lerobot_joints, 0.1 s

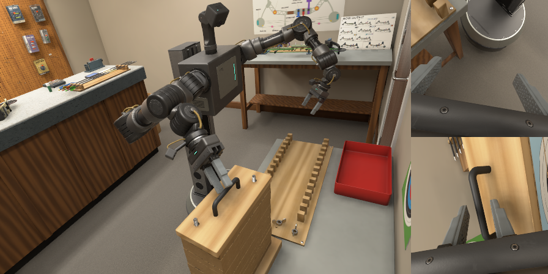R joints 134 92 -103 94 -73 -24 6, 488 -743 348, 69 -39 -61, -64 7 -77, 33. L joints 112 23 -143 88 -38 53 -166, 501 216 124, -44 -30 -85, -57 82 0, 110. Torso joints 643. Base. Camera 761 -1162 785, -51 70 -50, 85 51 -14
{"right_j1.pos": 133.7, "right_j2.pos": 92.2, "right_j3.pos": -102.5, "right_j4.pos": 94.2, "right_j5.pos": -73.1, "right_j6.pos": -24.1, "right_j7.pos": 6.0, "right_grip.pos": 30, "left_j1.pos": 112.0, "left_j2.pos": 22.6, "left_j3.pos": -143.3, "left_j4.pos": 88.0, "left_j5.pos": -38.3, "left_j6.pos": 53.3, "left_j7.pos": -166.3, "left_grip.pos": 100, "t1.pos": 642.9, "forward.pos": 0.0, "left.pos": 0.0, "turn_left.pos": 0.0}

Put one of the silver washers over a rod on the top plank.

{"right_j1.pos": 136.1, "right_j2.pos": 93.4, "right_j3.pos": -98.2, "right_j4.pos": 98.9, "right_j5.pos": -81.7, "right_j6.pos": -24.4, "right_j7.pos": 10.0, "right_grip.pos": 30, "left_j1.pos": 112.0, "left_j2.pos": 22.6, "left_j3.pos": -143.3, "left_j4.pos": 88.0, "left_j5.pos": -38.3, "left_j6.pos": 53.3, "left_j7.pos": -166.3, "left_grip.pos": 100, "t1.pos": 642.9, "forward.pos": 0.0, "left.pos": 0.2, "turn_left.pos": 0.0}
